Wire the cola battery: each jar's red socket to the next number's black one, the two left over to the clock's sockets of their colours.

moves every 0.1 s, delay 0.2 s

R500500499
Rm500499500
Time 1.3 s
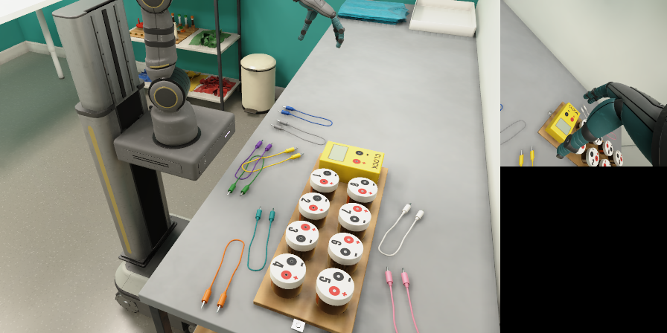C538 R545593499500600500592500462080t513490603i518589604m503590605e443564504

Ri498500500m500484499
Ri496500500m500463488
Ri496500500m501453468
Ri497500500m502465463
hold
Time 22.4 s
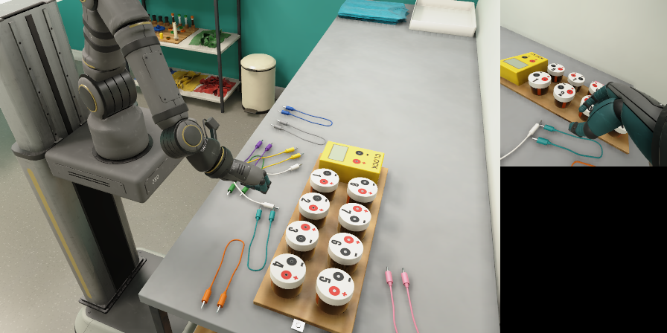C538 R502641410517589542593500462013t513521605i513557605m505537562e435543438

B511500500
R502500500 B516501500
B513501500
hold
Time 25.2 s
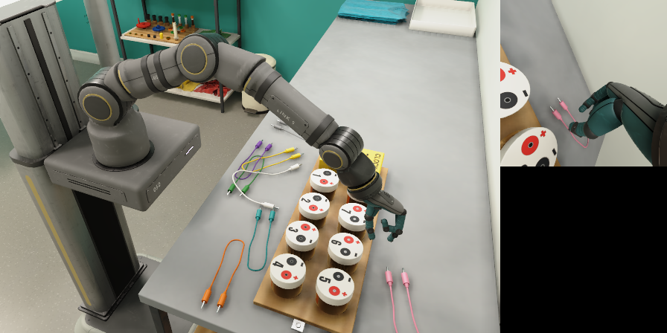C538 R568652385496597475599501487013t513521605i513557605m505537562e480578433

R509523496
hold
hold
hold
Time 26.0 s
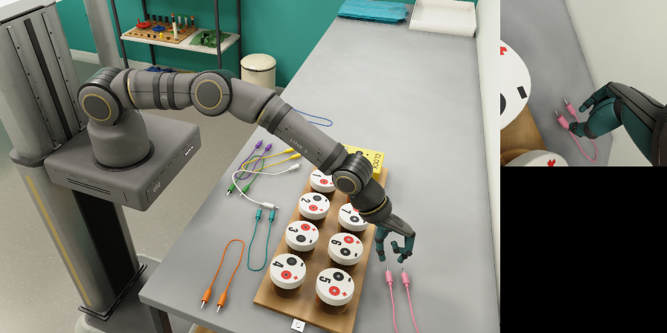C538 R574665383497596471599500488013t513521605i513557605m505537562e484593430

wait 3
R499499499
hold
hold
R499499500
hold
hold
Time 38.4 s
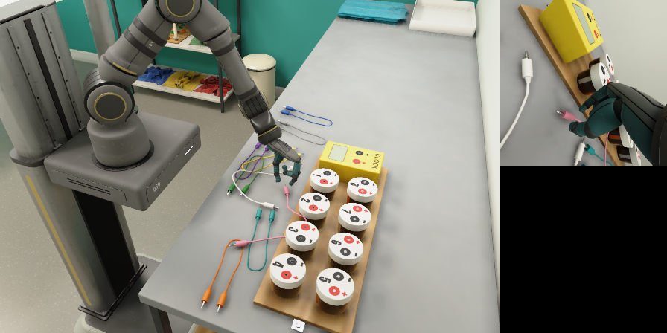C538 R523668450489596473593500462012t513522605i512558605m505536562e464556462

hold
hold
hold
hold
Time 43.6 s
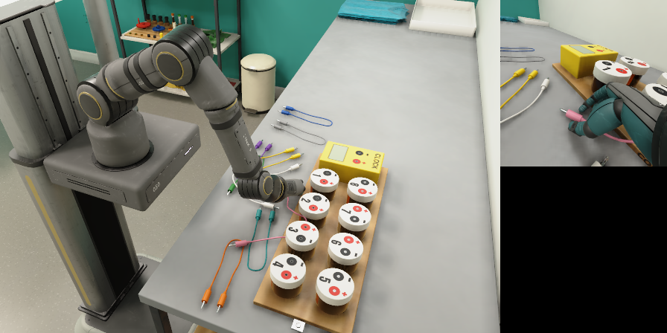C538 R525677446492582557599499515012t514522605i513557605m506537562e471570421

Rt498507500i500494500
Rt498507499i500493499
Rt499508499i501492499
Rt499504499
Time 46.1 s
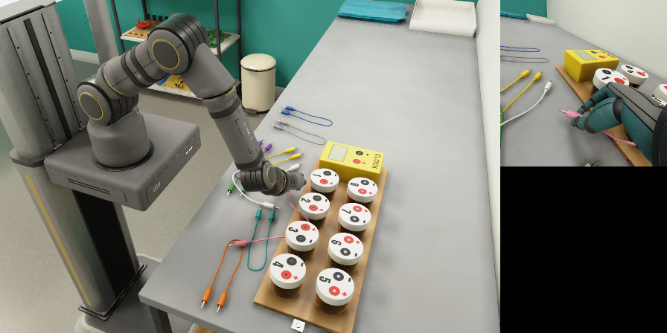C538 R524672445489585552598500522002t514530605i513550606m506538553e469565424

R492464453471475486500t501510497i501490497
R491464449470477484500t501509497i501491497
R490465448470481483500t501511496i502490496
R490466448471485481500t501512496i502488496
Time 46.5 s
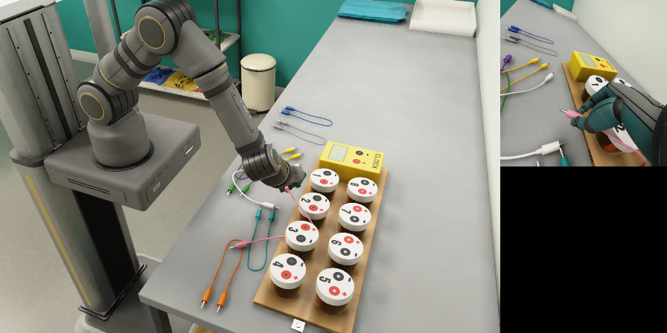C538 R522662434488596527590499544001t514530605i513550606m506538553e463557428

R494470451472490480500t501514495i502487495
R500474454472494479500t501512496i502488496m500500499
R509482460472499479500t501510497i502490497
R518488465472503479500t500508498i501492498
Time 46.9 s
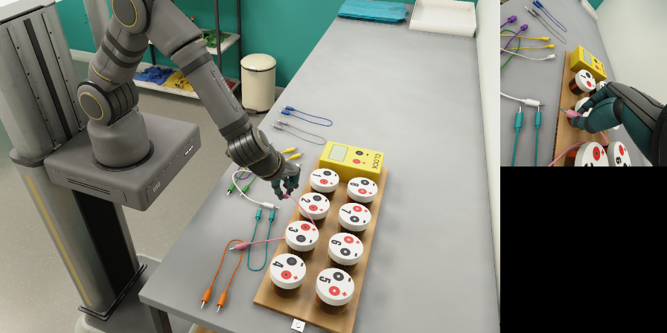C538 R520652417505600495580499560001t514530605i513550606m506538553e453549430

R524494472474507481500m500500501
R526499476475510483500t501509497i501491497
R527502478476513485500t501511496i502490496
R529503479475517486500t501512496i502488496e531511527
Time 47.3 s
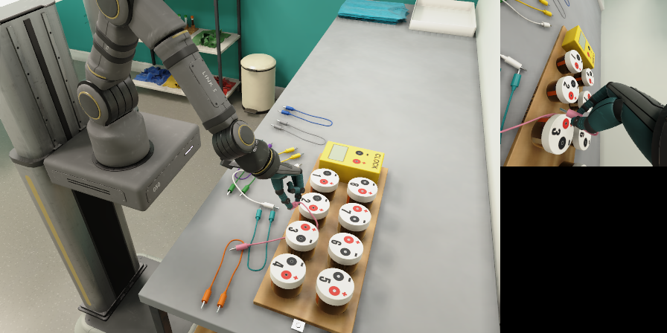C538 R525647405526591467581499559001t514530605i513551606m506538553e448546431

R534502476474520487500t501514495i502486495m500500499e541518539
R539499472472523488500t501515494i502485494
R542498470472524489500t501516494i503484494
R541500471474524491500
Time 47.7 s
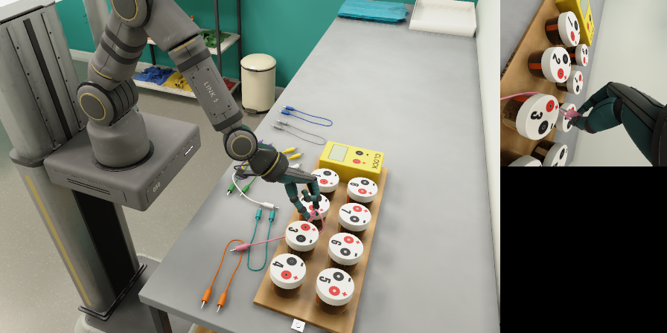C538 R533647398531575442589500546001t515530605i513550606m506538553e455549435

R537503476478521493500
R530507483483516495500
R521509490489511497500
R513507495493506498500
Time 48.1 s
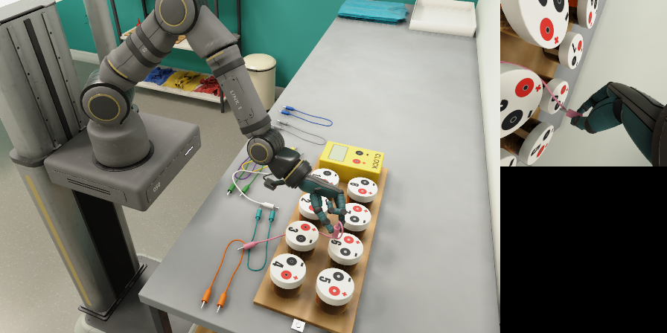C538 R544647387519555418597501523001t515531605i514550606m506538553e470560450

Rt501514495i502486495
Rt501510497i501490497
R501500499t499508498i501492498
Rm500500501
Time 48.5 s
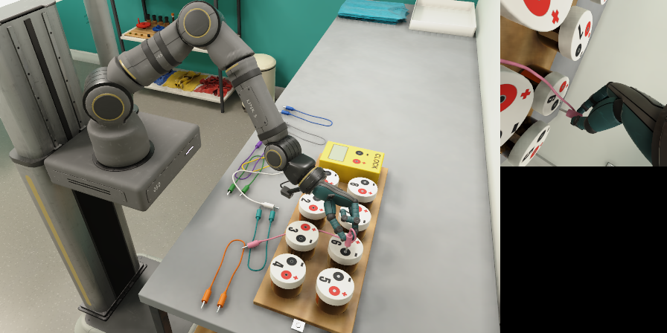C538 R549650385512546412599501513001t515531605i514550606m506538553e476570457

Ri501491497
hold
R499500499502500499500
R498501499507500498500
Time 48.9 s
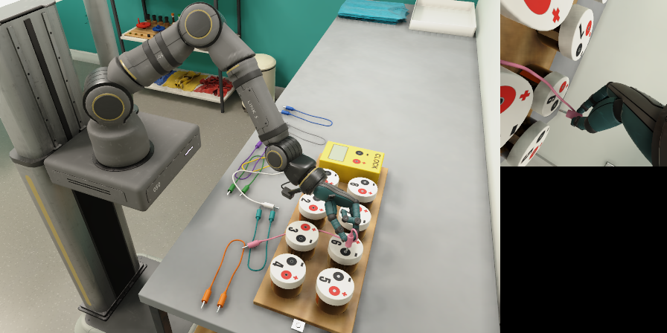C538 R550650385512545412599501513001t514530605i514551606m506538553e476570457

R497501499510500497500
R497502499
R498504500
R499506500502500499500
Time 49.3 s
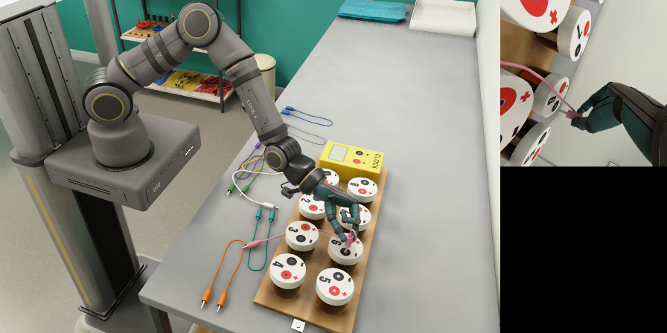C538 R549650385512549414599498513001t513530605i514550606m506538553e476569455

R500507500
R500505499
hold
hold
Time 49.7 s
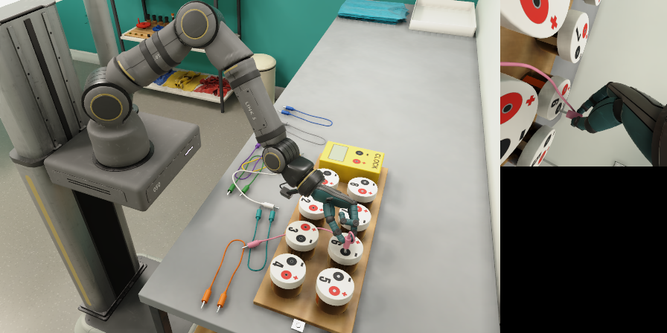C538 R549652385513552416599496513001t513530605i514550606m506538553e476568453

R500496499t501510497i501490497
R500492499t501511496i501489496
R500491499t501513496i502487496
Rt500509497i501491497
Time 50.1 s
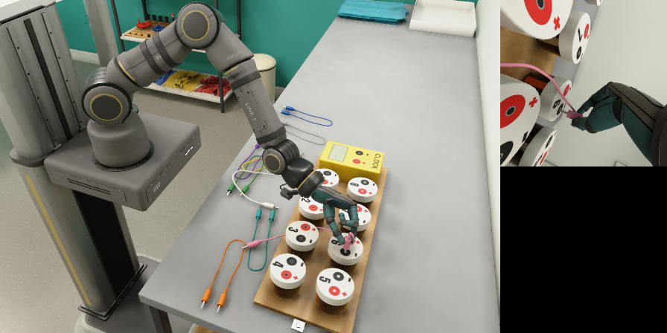C538 R549652385513553416599496513001t513530605i513550606m506538553e476569453

hold
hold
hold
R499502499503500498500
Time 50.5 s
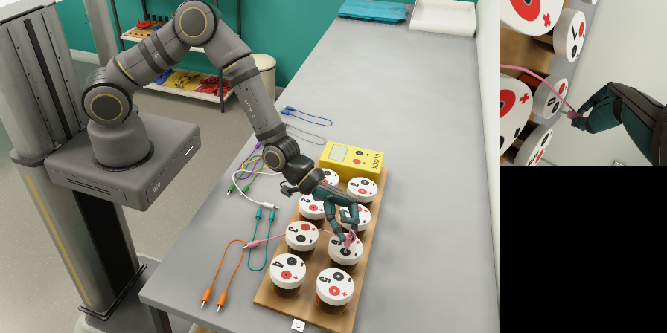C538 R549650385513553416599496513001t512530605i513550606m506538553e475567453

R499504500504500496500
R499506500504500496500
R500507500503500497500
R500506500
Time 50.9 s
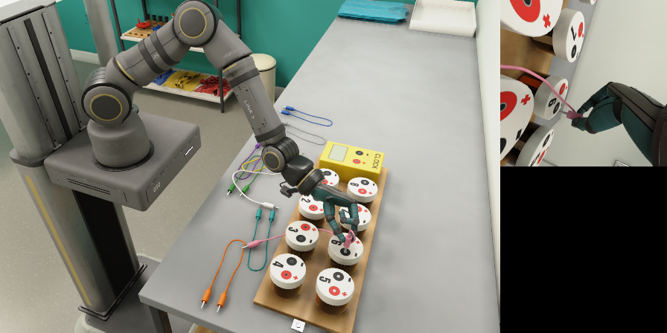C538 R549651385514554417599494513001t512530605i513550606m506538553e475567453

hold
hold
hold
hold
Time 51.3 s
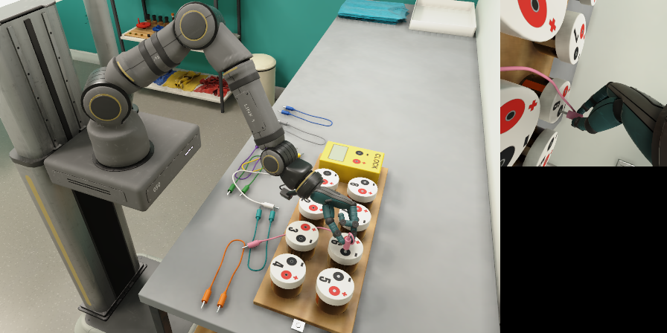C538 R549652385515555418599491513001t512530605i513550606m506538553e476568451

R499500499t501513496i502488496
R499501499t501514495i502487495
R499504499
R499507500m500500499
R499508500
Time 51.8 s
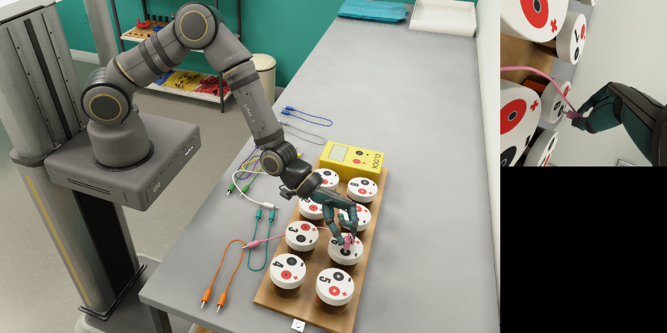C538 R549653385515555418599491513001t512530605i513550606m506538553e476568451

R499507500
R499505499t502516494i503484494
Rt502518493i503481493
Rt503520492i504479492
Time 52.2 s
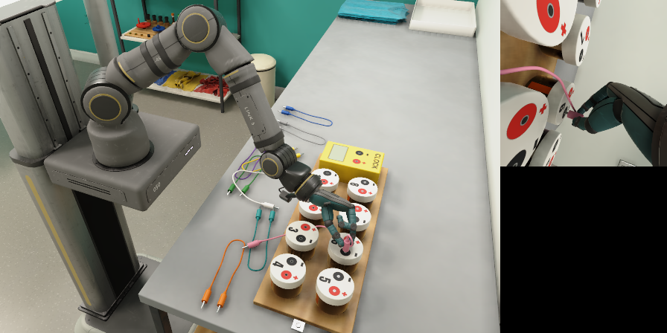C538 R549655385516555418599491513001t512531605i513551606m506538553e476569451

Rt503523490i504476489
Rt504525489i505474488
Rt504526488i505473487
hold
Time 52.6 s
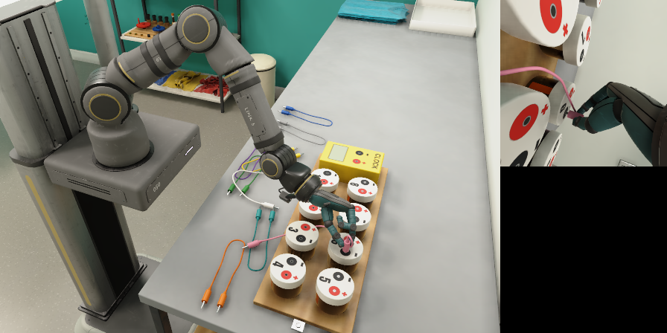C538 R549655385516555418599491513000t512532604i514550606m506538553e477569451

Rt504525488
Rt503517492i503481491m500500502
Rt502502498i501495497m500499506
Rt501491500i499505499m499500507
Rt500489501i498507500
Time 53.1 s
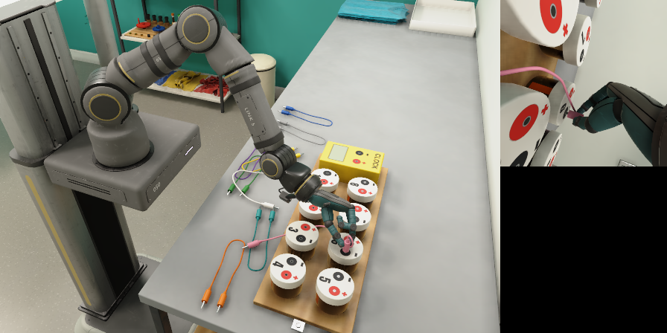C538 R549655385516555418599491513000t512532604i514551606m506538553e477569451

Rt500490500i498507500m500500502
Rt500495500m500500502
Rt500499500i499501500
Ri500499500
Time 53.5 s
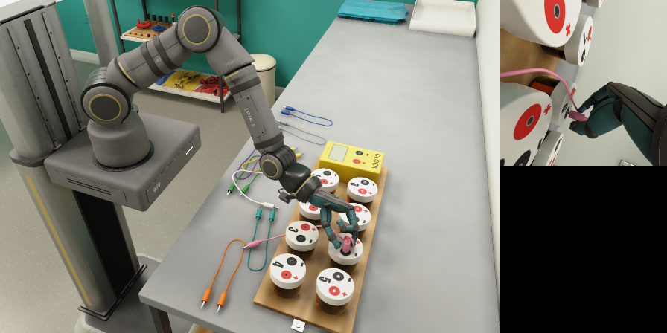C538 R548655385515555418599491513012t512522605i513557605m505538560e477569451

R500498501m500500501
R499496504
R497492511500499500500
R495488517499498500500m500499501
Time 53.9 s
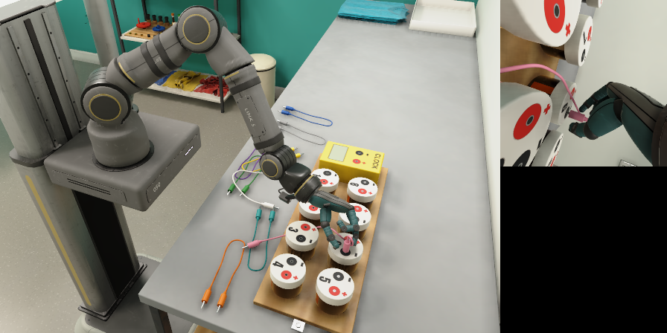C538 R549655385515555418599491513014t512521605i512558605m505537561e477569451

R492484523499495500500
R488483524498491500500
R484485521497487500500
R481488516497482500500
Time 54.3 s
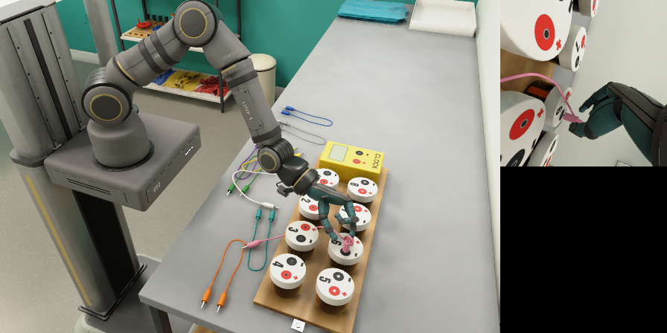C538 R548652389517555418599492515013t512521605i512557605m505536562e474566453

R479492510498479501500
R477494506499477501500
R476496503501476502500
R476497502502475502500
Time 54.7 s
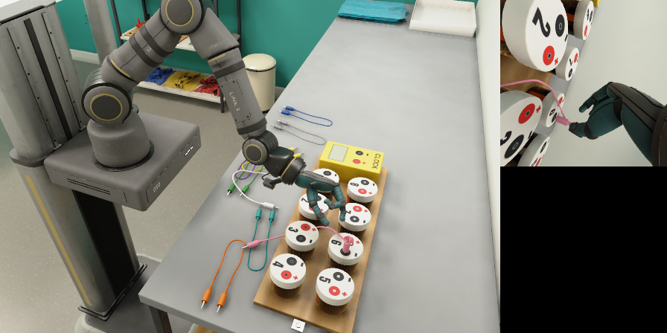C538 R543648395530552420595493530013t512521605i512557605m505536562e469559452

R476497502504475504500
R476497502505475505500
R476497502506475507500
R476497501507475508500
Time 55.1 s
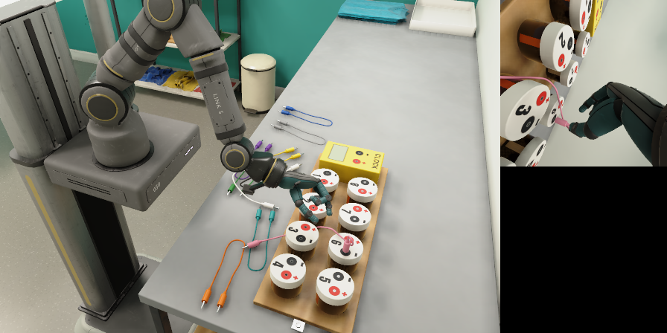C538 R537647397548554430585494553013t512521605i512557605m505536562e464554444

R477498500508475510500
R478498500508475512500
R479500500508475514500
R480503500508475516500
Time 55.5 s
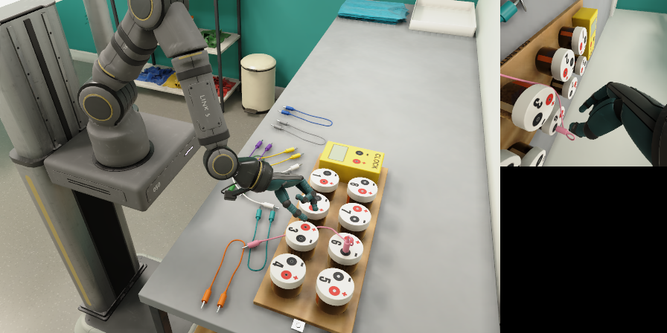C538 R530646398559562448568495573013t512521605i512557605m505536562e459552437

R480506499508475519500
R482508499508475521500
R482509499507475523500
R483510500507474525500
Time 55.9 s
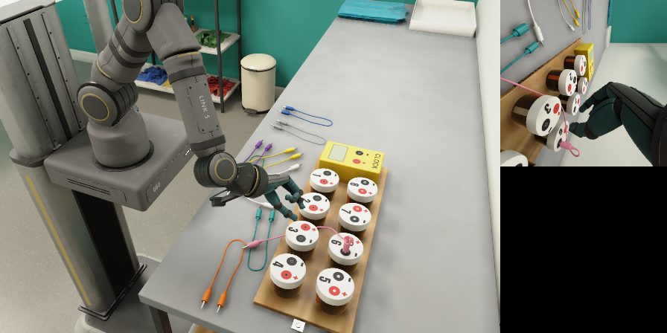C538 R524647399560574470548496588013t512521605i512557605m505536562e458552433

R484510500505474528500
R484510500504475530500
R485510501502475532500
R485510502500475533500
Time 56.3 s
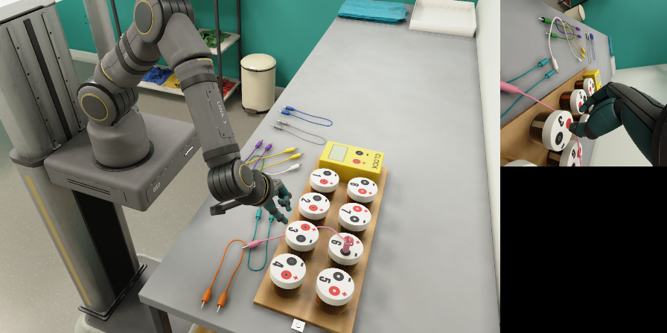C538 R518650400545589491524498597013t512521605i512557605m505536562e463557430

R486512502498475534500
R486514502496476534500
R485518503495479532500
R485523504494482528500
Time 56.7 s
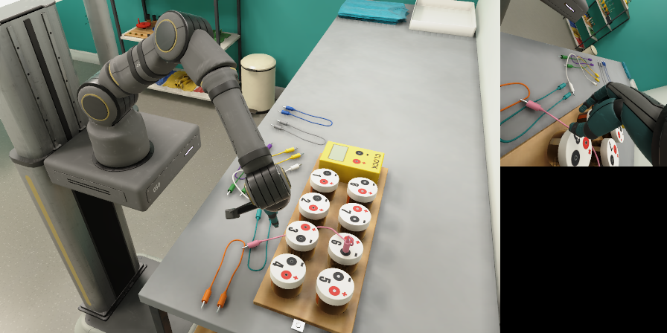C538 R513654401514599501498499600013t512521605i512557605m505536562e471566429

R485525504495486521500
R487525503496490515500
R490519502497494509500
R494511501
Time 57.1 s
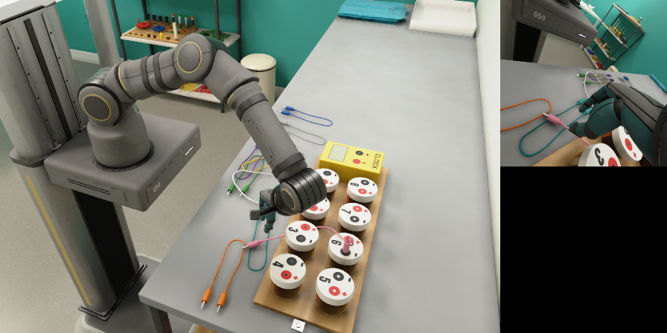C538 R507660402483598496477500597013t512521605i512557605m505536562e479577430

hold
hold
hold
R497506498
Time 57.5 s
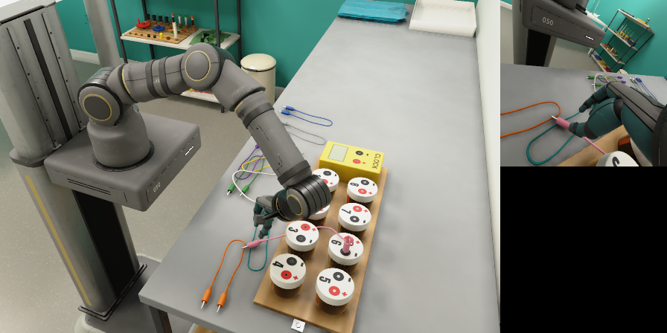C538 R505665403476597493472500596013t512521605i512557605m505536562e481581432

R493514497
R490524496501501499500
R488530496
R491529497
R494524498500501499500
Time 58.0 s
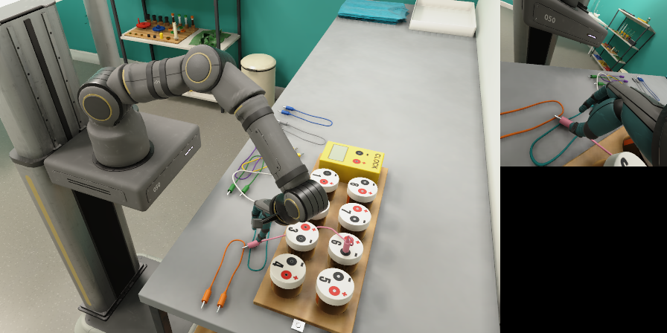C538 R503668402476597493472500596013t512521605i512557605m505536562e481582431

R498515499
R499508500
hold
hold
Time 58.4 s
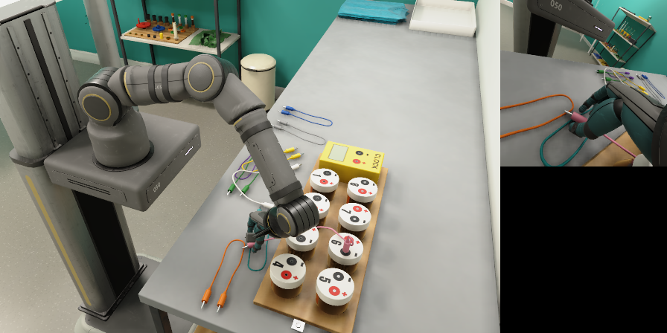C538 R501676402477597493473500596013t512521605i512557605m505536562e482586429

hold
hold
hold
Rt500505500i500496500
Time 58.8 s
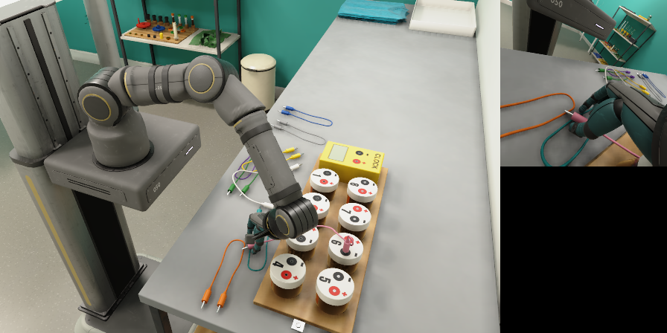C538 R501677402477597493473500596013t512521605i512557605m505536562e482586429

hold
Rt500505500i500496500
Rt500505500i500495500
Rt500505500
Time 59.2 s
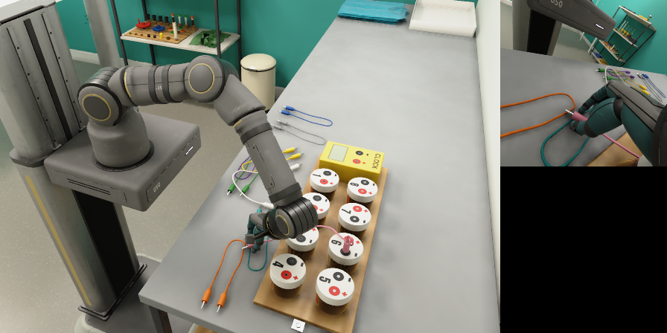C538 R501677402477597493473500596007t513525605i513554605m505536562e482586429

Rt500505500i501495500
Rt500501500i500498500
Rt501508498i502492498m500500499
R500500499t501514495i502486495m500500497
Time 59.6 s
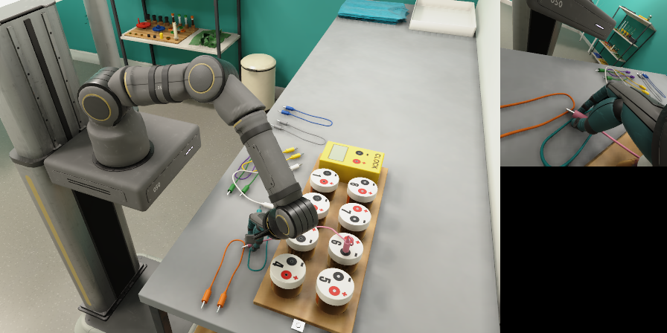C538 R501677402477597493473500596002t513529605i513551606m505536562e482586429

Rt502517494i503483494
Rm500500497
Rm500500497
hold
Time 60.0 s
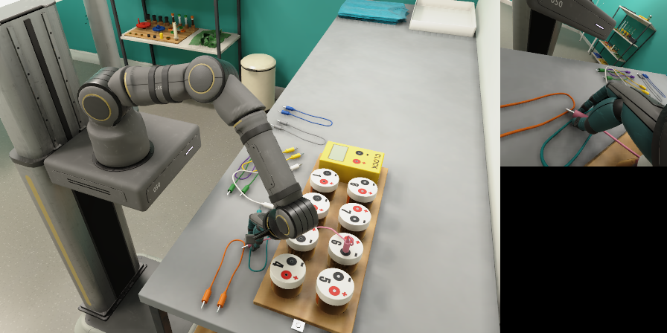C538 R501677402477597493473500596000t513530604i514549606m505536560e482587429

Rm500500497
R500498500
R500496500
R501491501m500500498
R503484504500501499500
